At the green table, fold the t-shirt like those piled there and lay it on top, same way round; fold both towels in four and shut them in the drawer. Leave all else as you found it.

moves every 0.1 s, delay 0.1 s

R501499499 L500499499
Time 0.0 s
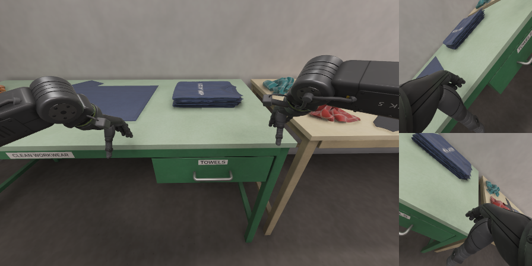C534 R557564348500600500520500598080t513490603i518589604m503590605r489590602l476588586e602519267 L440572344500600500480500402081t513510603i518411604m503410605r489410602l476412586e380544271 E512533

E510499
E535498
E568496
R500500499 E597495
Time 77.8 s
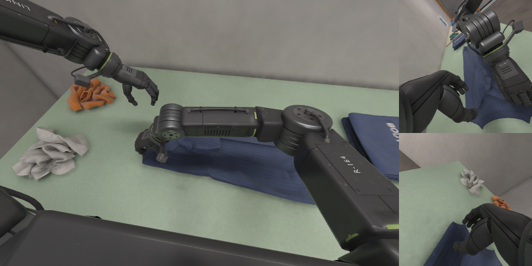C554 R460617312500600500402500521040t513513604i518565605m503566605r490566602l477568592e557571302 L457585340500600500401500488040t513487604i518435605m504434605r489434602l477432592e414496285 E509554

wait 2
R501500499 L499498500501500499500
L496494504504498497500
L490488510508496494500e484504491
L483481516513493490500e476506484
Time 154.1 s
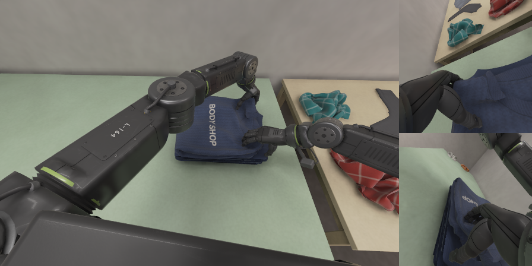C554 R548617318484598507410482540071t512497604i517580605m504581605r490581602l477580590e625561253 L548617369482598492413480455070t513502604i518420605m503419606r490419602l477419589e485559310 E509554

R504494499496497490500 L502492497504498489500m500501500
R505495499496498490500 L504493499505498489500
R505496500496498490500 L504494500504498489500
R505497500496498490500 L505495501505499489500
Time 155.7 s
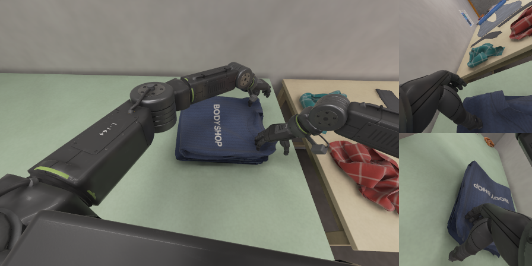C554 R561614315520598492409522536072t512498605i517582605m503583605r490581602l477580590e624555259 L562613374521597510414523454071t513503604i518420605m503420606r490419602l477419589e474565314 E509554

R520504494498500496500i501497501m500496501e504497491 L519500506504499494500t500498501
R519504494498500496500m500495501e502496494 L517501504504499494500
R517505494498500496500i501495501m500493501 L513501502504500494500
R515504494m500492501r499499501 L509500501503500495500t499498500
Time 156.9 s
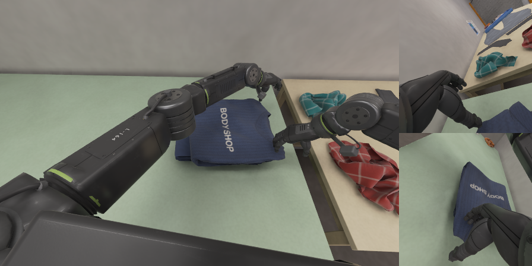C554 R572609311520598492409522536067t512498605i518577605m503576605r489581603l477580590e627553249 L571607377531594517418535456070t512502605i518420605m503420606r490419602l477419589e485565309 E509554

R502468498502500503500m500503500 L499470497e490483508
R502473498501500503500i500501500 L499474497
hold
hold
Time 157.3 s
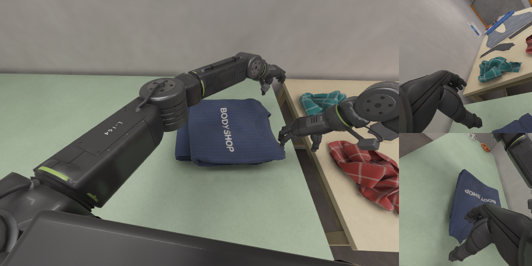C554 R573600311517598494408518536070t512498605i518580605m503580605r489581602l477580590e628551246 L571598377532593517418537456070t512502605i518420605m503420606r490419602l477419589e481561312 E509554

R499497499
hold
hold
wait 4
R498497498501501501500 L483498490499495502500t500504500i500496500m500496500r500496500l499496498
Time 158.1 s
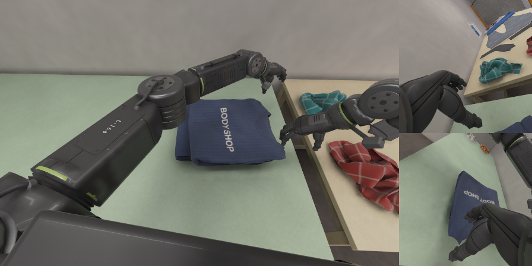C554 R573599311516598493408518536070t512498605i518580605m503581605r489581602l477580590e628550245 L571597377533593517418537456070t512502605i518420605m503420606r490419602l477419589e481559313 E509554

R498494496501502501500 L467499481497490504500t500509499i500492499m500491500r500494500l500494497e447487520
R497492495501502502500 L453500473495486505500i500492499r500494500l500494497
R497491494501503502500 L448501469494485505500r500495500l500495497
R497492494501503502500 L448500468494484506500
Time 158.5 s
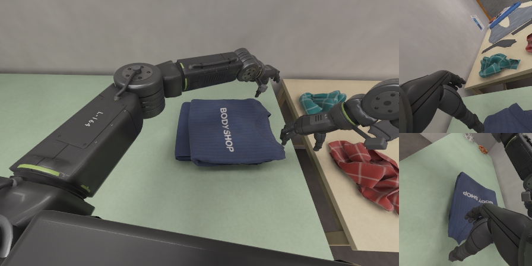C554 R573598310515599494409516538070t512498605i518580605m503581605r489581602l477580590e628550244 L562597372527595517421532447081t513510603i518411604m503411606r490413602l477414587e468556317 E509554

R498492494501503502500 L451500469494484506500
R498493495501503502500 L452500470494484507500
R497493495501503503500 L453500471494484507500e462491501
R497493495501503503500 L454500472493484507500e467489500
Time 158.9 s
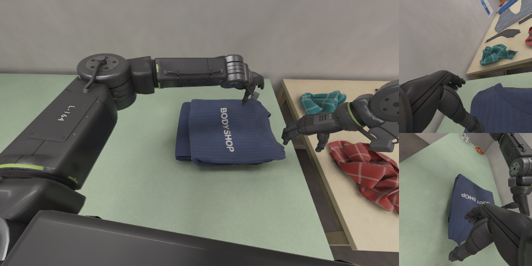C554 R573595309512599495410513541070t512498605i518580605m503581605r489581602l477580590e629550241 L547598363518597515430524433081t513510603i518412605m503411606r490410602l477415587e452552320 E509554

R497492495 L455501472493484507500e472491500
R497493495502503502500 L457502472493484507500e474490498
R497493495502503502500 L458502472494484507500e478492498
R497493495502504502500 L458503472495484506500e478489497
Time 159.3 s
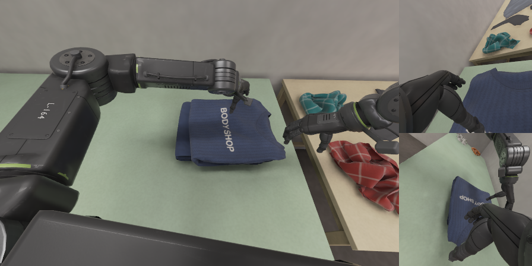C554 R572593307509599496411510544070t512498605i518580605m503581605r489581602l477580590e629549239 L534598354510599511441514420081t512510603i518412605m503411606r490410602l477414587e442549320 E509554

R496493495501505503500 L457504471495485504500e476491496
R496494495501506503500 L456506470496485503500l499498499e474495495
R495493495502506503500 L455508468496485502500e474491494
R495493495502506502500 L456509468496486502500e476484493
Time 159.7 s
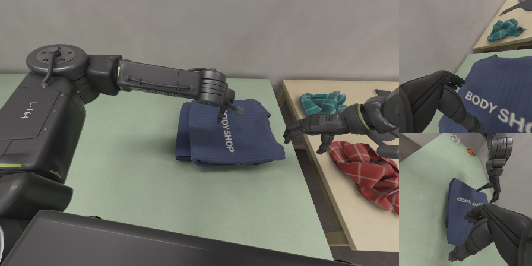C554 R571592306506600497413507549070t512498605i518580605m503581605r489581602l477580590e630549236 L521600345504600507455508411081t512510603i518412605m503411606r490410602l477413586e434547319 E509554

R495493495502506502500 L458510469496486502500e481477493
R496494496502506503500 L461512471496486502500e486476493
R496495496502506503500 L466512474497485502500e493478495
R496496497501506503500 L472513479497485502500e500481497
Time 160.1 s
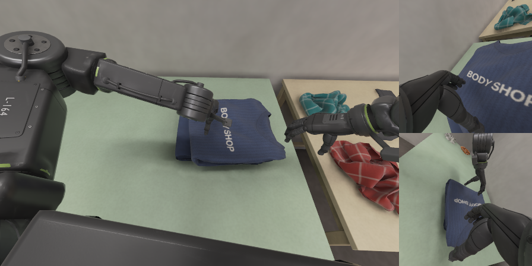C554 R570589305503600499416503554070t512498605i518580605m503581605r489581602l477580590e630549234 L508603336502600504469505405081t512510603i518412605m503411606r490410602l476412586e427541317 E509554

R497497497501506503500 L480513485497486502500e505485500
R498498498501505502500 L487514490497490502500e508489501
L492515494e508493502
L495517496e509494502
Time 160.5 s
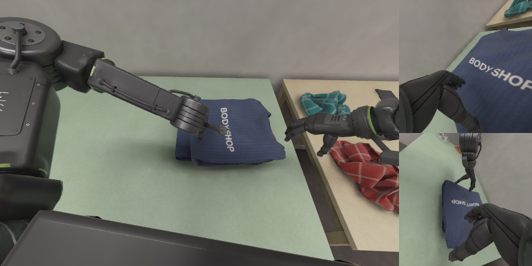C554 R569589305500600500420500559070t512498605i518580605m503581605r489581602l477580590e630549231 L502608331500600501482501402081t512510603i518412605m503411606r490410602l476412586e427536316 E509554

L497518498e512494502
L498518498e511498502
L498517499e509503502
L499514498
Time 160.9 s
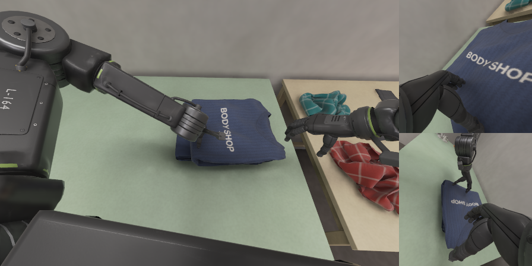C554 R569589305500600500420500560070t512498605i518580605m503581605r489581602l477580590e630549231 L502613330500600501483501401081t512510603i518412605m503411606r490410602l476412586e430535317 E509554

L498510499
L497506499
L496502500
L495500501500501500500
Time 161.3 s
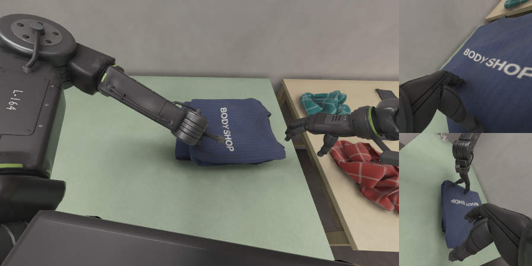C554 R569588305500600500420500560070t512498605i518580605m503581605r489581602l477580590e630549231 L501616330500600500483500401081t512510603i518412605m503411606r490410602l476412586e431536317 E509554

L493500502
L492500504500502499500
L490500505
L489500505
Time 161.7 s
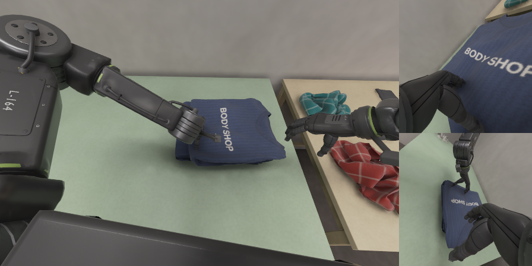C554 R569589305500600500420500560070t512498605i518580605m503581605r489581602l477580590e630549231 L500616331500600500482500402081t513511603i518412605m503411606r490410602l476412586e429536317 E509554

L489500505501501500500e487504497
L492500504e490505498
hold
hold
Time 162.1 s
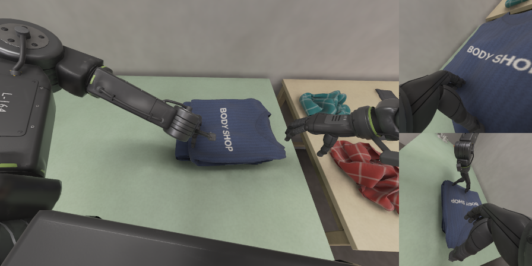C554 R569589305500600500420500560070t512498605i518580605m503581605r489581602l477580590e630549231 L497617333500600501481501402081t513511603i518412605m503411606r490410602l476412586e426537316 E509554

hold
L499499499
Lt500499500
Lt500498500
hold
Lt499498500
Lt500497501
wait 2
Lt500498500
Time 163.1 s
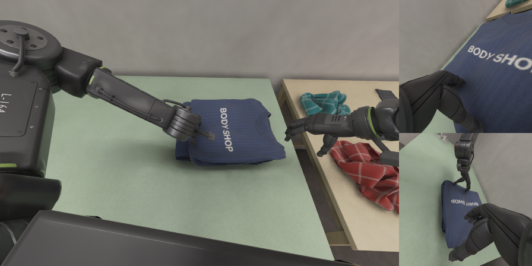C554 R569589305500600500420500560070t512498605i518580605m503581605r489581602l477580590e630549231 L497617333500600501481501402081t513508603i518412605m503411606r490410602l476412586e425537315 E509554

hold
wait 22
L501495499
L502490498
L505488497
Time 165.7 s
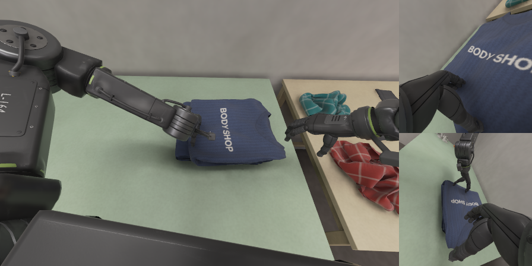C554 R569589305500600500420500560070t512498605i518580605m503581605r489581602l477580590e630549231 L497616333500600501481501402081t513507603i518412605m503411606r490410602l476412586e425537315 E509554

L507490496500500500500t500502501
L509494495500498500500t500504500
L511498493500497500500
L512500493500495500500e520498505
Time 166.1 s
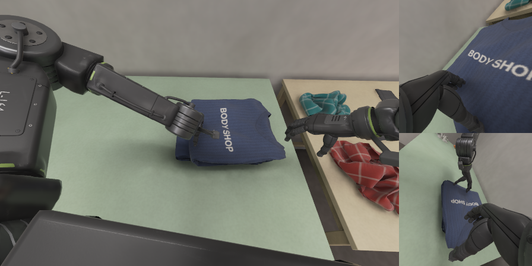C554 R569589305500600500420500560070t512498605i518580605m503581605r489581602l477580590e630549231 L499613332500600501482501402081t513510603i518412605m503411606r490410602l476412586e426536316 E509554

L511502493500495500500e521496505
L508504495e520494503
L504507496e515495502
L501510498e510499502
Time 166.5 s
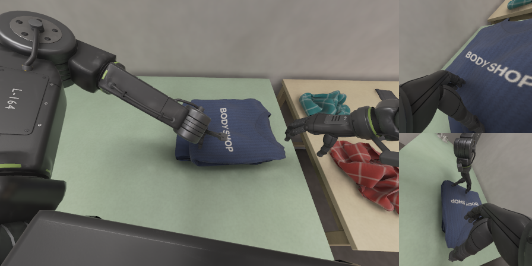C554 R569589305500600500420500560070t512498605i518580605m503581605r489581602l477580590e630549231 L503614330500600501486501401081t513511603i518412605m503411606r490410602l476412586e432535317 E509554

L499511499
L499510499
L499509499
L499506499
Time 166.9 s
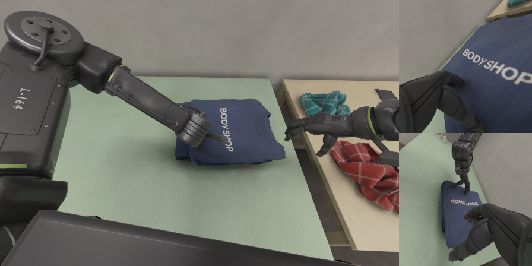C554 R569589305500600500420500560070t512498605i518580605m503581605r489581602l477580590e630549231 L503618330500600501486501401081t513511603i518412605m503411606r490410602l476412586e435535318 E509554

L499504499
L498503500
hold
L496503500t501498501
L495503501500501500500
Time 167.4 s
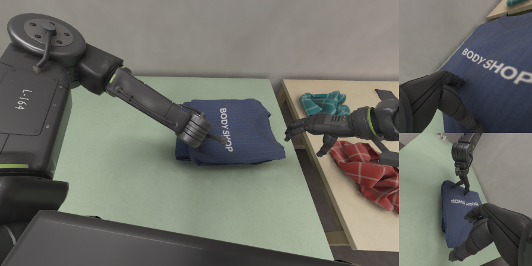C554 R569589305500600500420500560070t512498605i518580605m503581605r489581602l477580590e630549231 L503618331500600500486500401081t512512603i518412605m503411605r490410602l476412586e435536318 E509554

L494503502
L493503503501501500500
L491503504501501500500t498497501i500498499m499499499
L489502505t497496501
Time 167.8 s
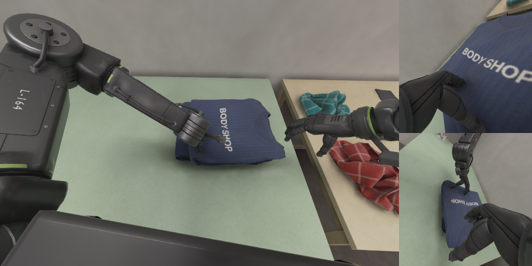C554 R569589305500600500420500560070t512498605i518580605m503581605r489581602l477580590e630549231 L502618331500600500486500401081t515513603i518412605m504411605r490410602l476412586e434536318 E509554

L488502505t495495502
L488502505501501500500t493494502i500496499m499499500e485505498
L490502504t493493502
Lt492492502m499499501
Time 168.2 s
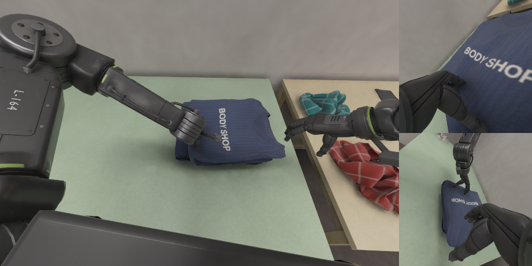C554 R569589305500600500420500560070t512498605i518580605m503581605r489581602l477580590e630549231 L499619333500600500485500401081t517514602i518412605m504410604r490410602l476412586e430536317 E509554

Lt492492502i500499500
Lt492492502i500501501
Lt492492502
Lt492492502
Lm498500500
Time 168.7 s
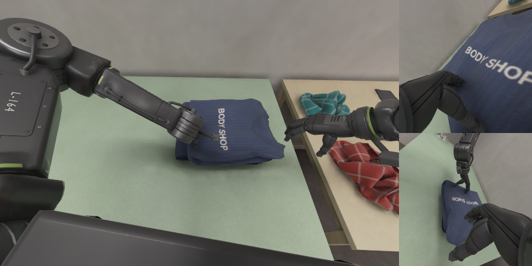C554 R569589305500600500420500560070t512498605i518580605m503581605r489581602l477580590e630549231 L498619333500600500485500401081t513512603i518411604m504410605r490410602l476412586e429537317 E509554

Lt493492502
hold
Lm499500500
Lt495492502
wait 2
Lt496493501m500501500
hold
Lt497493501
Lt497492502m500501500
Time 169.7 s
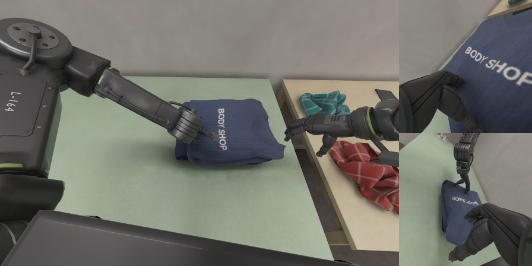C554 R569589305500600500420500560070t512498605i518580605m503581605r489581602l477580590e630549231 L498619333500600500485500401081t511511603i518411604m503410605r490410602l476412586e429537317 E509554

hold
hold
Lt497492502
hold
hold
Lt498492502m500501501
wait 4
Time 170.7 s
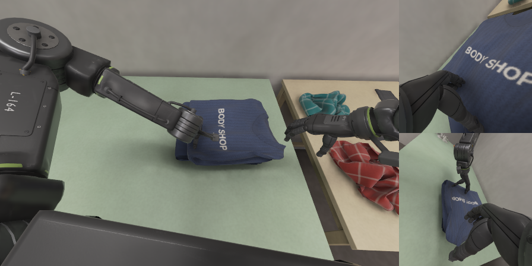C554 R569589305500600500420500560070t512498605i518580605m503581605r489581602l477580590e630549231 L498619333500600500484500401081t512511603i518411604m503410605r490410602l476412586e429537317 E509554

hold
Lt498492502
Lm500502500
Lt499492502
hold
hold
hold
Lt499491502
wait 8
Lt500490502
Lm500502500
hold
Lt500491502
Lt499493501
Lt499494501
Lt499495500
L501503499t499497500
L505503497
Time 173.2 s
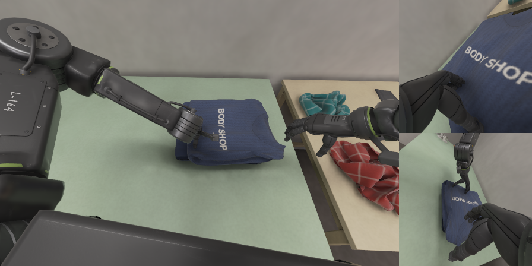C554 R569589305500600500420500560070t512498605i518580605m503581605r489581602l477580590e630549231 L498619333500600500484500401081t512510603i518411604m503410605r490410602l476412586e429537317 E509554

L508502495m500502501
L509502494501499500500t501496501
L510502493t504497501
L509502493t506498501
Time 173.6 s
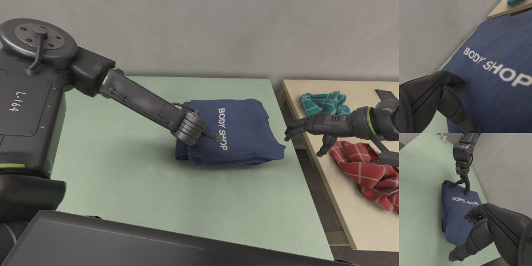C554 R569589305500600500420500560070t512498605i518580605m503581605r489581602l477580590e631549231 L501619332499600501485501401081t507509602i518411604m503411605r490410602l476412586e431537317 E509554

L508502493500499499500t508498501
L507502494t510499501m501501500
L506502495500499499500t511499501
L505501496t512500501
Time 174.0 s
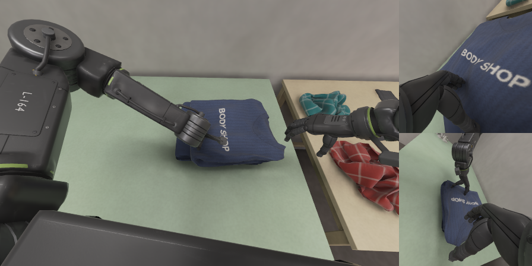C554 R569589305500600500420500560070t512498605i518580605m503581605r489581602l477580590e630549231 L503619330500600500486500401081t508507603i518411604m503411605r490410602l476412586e434538318 E509554

L503499497501499500500
L502496498t511499500
L501491498t509499500
L500485499e499489498
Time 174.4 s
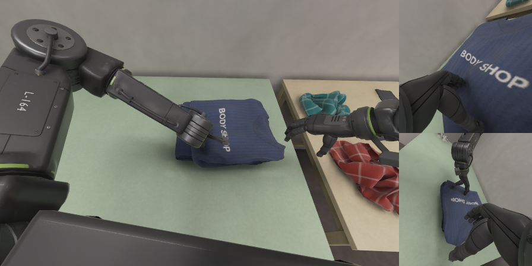C554 R569589305500600500420500560070t512498605i518580605m503581605r489581602l477580590e630549231 L504618330499600500486500401081t516508603i518411604m504411605r490410602l476412586e435538318 E509554

L499480499m500499500e500480496
L499477499t497501501e503471494
L499481499t493503501e504473494
Le503483496
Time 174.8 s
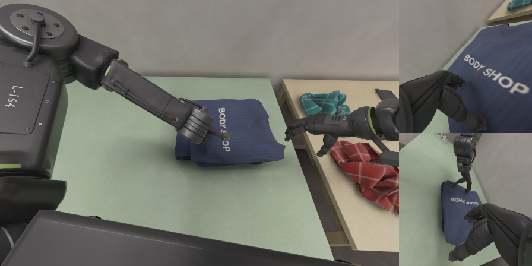C554 R569589305500600500420500560070t512498605i518580605m503581605r489581602l477580590e630549231 L504612330500600501486501401081t519508603i518411604m504411605r490410602l476412586e435533317 E509554

L499494499t496501500
Lt498500500
hold
hold
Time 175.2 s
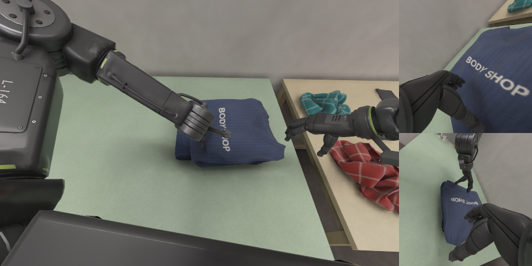C554 R569588305500600500420500560070t512498605i518580605m503581605r489581602l477580590e630549231 L504610330500600501486501401081t513510603i518411604m504411605r490410602l476412586e436528316 E509554

hold
hold
L499500500
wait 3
R495499500499498499500t500499499i500498500m500498500r501497500l500498501 L497496506501506499500t500498501i500505502m500501500r500502500l500501501
R490499500499496497500t500505499i500494500m500495500r501494500l500495502 L494492512503512498500t500493501i500511501m500507500r500507500l500505503
R486500501498495496500t500510500m500495500r500494500 L491490517504517497500t500489501i500515501m500512500r500512500l501509504
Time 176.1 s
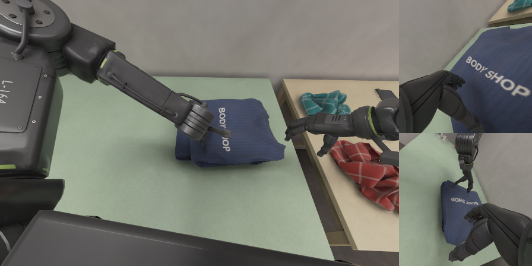C554 R569589305500600500420500560070t512498605i518580605m503580605r489580602l477580590e630549231 L504609330500600501485501401081t513510603i518411604m504411605r490411602l476413586e435528316 E509554

R482501502498494496500t500506500i500495500m500495500r500494500l500495501 L489489519505519497500t499488501m500512500r500512500l501509504
R481501502498494496500t500505500i500495500m500495500r500495500 L489489519505520497500t499488500i500503500m500512500r500512500l500508503
R479502502498494496500t501500500i500499500m500499500l500498500 L490490519505520497500t500496500i500504500m500505500r500505500l500507502
R478502502498494496500t501511500i500494500m500497500 L490491519505520497500t500497500m500505500r500504500e466508489
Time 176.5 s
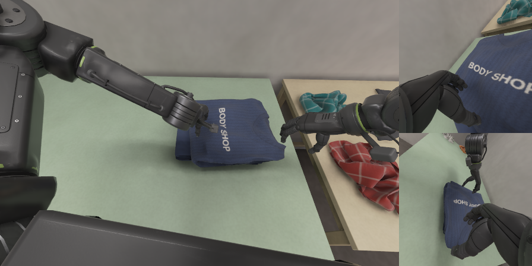C554 R565589305504600498417505555055t512505605i518573605m503574605r490573602l477573592e630549238 L501606336503600505467506406059t512497605i518426605m504424605r490425602l477423591e426527313 E509554

R476503503498494496500t500501500i500499500e494496531 L490492519505520497500t500497500i500502500m500501500e468510489
R475503503498494496500t500510500i500494500m500496500 L491492519505520496500t501483499i500507500m500505500e469513489
R473503504498494496500t500497500i500501500m500499500 L491494518505520496500t500498500i500501500m500501500e474513490
R472504503498494496500 L491495518505520496500t501489498i500507499m500504499e476510490
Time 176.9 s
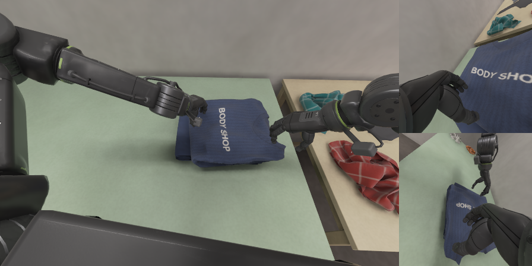C554 R558590306509600496413510549047t513511605i518569605m503571605r490571602l477573592e628548247 L499604342508599509447512416048t513490605i518430606m504429605r490428602l477427592e416529310 E509554

R471504504498494496500 L491496518505520497500t500507500i500497500m500499500e483508492
R471505504498494496500 L492497518505520497500e485507493
R470505504498494496500 L493497517505519497500i500496500e490505495
R468505504498493495500 L493498517505519496500e496499497
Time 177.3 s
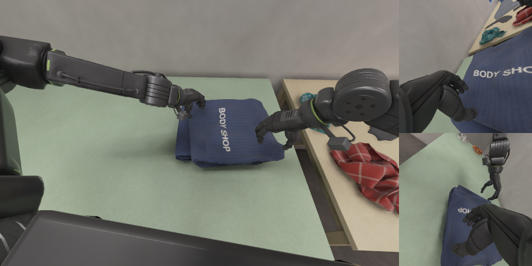C554 R550591308514599494411515543049t513508605i518570605m503571605r490571602l477573592e625547258 L497603348513598512431517430046t513489605i518431605m504430605r490429602l477427592e409532307 E509554

R467506504498492495500 L494500516504518495500e503490499
R465508505498492494500 L494500518504517494500
R462509505499491494500 L495499519504516493500e527468505
R460511506499491494500 L494499519503516493500e524477506
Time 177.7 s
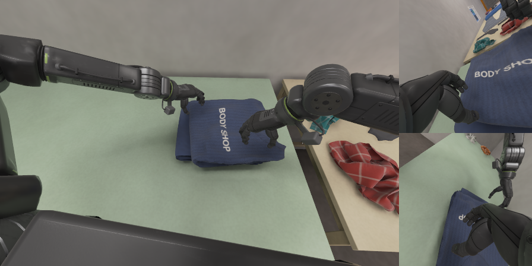C554 R540593309520598493409521535050t513508605i518570605m503571605r490571602l477573592e618546270 L495603353520597512419523446050t513492605i518430605m504430605r490429602l477427592e409530306 E509554

R458512506499491494500 L493501517502517494500e517493507
R455513507499491494500 L493504513501518495500e510508508
R453514507499491494500 L492506513501518496500e506517509
R451515508499491493500 L494507514501518495500e506522510
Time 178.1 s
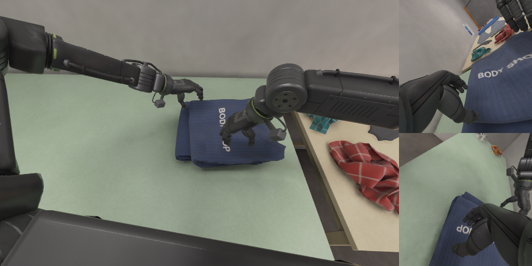C554 R527597311527596493408528526050t513508605i518570605m503571605r490571602l477573592e606546284 L494603360530595511413532462050t513492605i518429605m504430605r490429602l477427592e415525308 E509554

R450516508499491494500e445497537 L494507515502518495500e506527511
R448517508499491494500e440493534 L495508515502517495500e506531511
R447518509499491494500e438495530 L496508515502517495500e508534511
R445518509499491494500e435501526 L496509514502517494500e510537511
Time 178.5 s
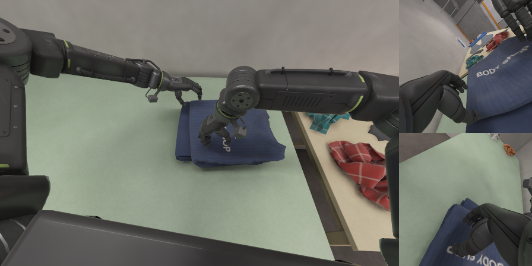C554 R512602314535594495408535516050t513508605i518570605m503571605r490571602l477573592e590545296 L492605364536593506409537480050t513492605i518429605m504430605r490429602l477427592e417533310 E509554

R447518509499491494500e436506521 L496510513502516495500e514535511
R461513506 L497508509501512496500e512526507
Le508516504
R492503500
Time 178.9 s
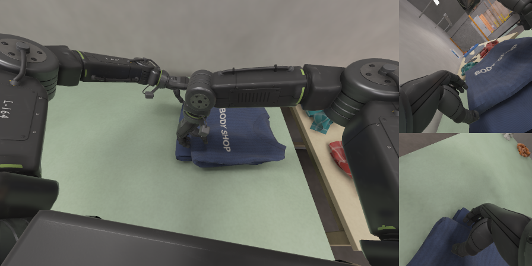C554 R496608317542591497410542507050t513508605i518570605m503571605r490571602l477573592e571546303 L491608369542591501409542497050t513492605i518429605m504430605r490429602l477427592e420543313 E509554

hold
hold
R500499499 L501499499
R500500499 L501500499
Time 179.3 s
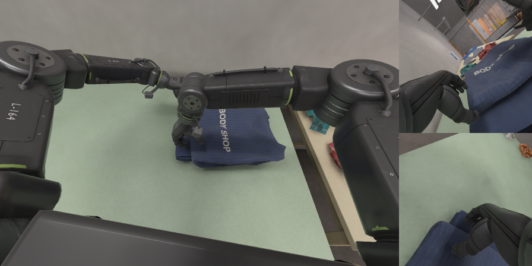C554 R494609317542591497410542506050t513508605i518570605m503571605r490571602l477573592e568546304 L491609369543590500410543499050t513492605i518429605m504430605r490429602l477427592e421545314 E509554

R501504499 L501503499e501507500
R502508499 L502508498e500513500
R503511499 L502511498e500515500
R502511499 L502512499e501516501
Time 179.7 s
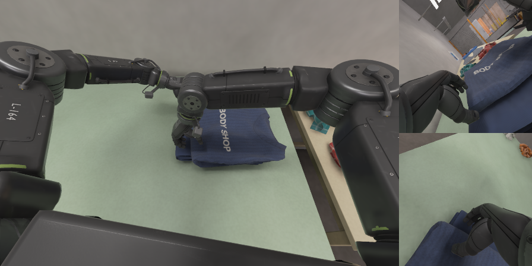C554 R494609317542591497409542506050t513508605i518570605m503571605r490571602l477573592e568546304 L491609369543590500410543499050t513492605i518429605m504430605r490429602l477427592e421545314 E509554

R502511499 L501511499e501513500
R501511499 L501510499e503511502
R501510499 L501509499e505508502
R501509498 L501508499
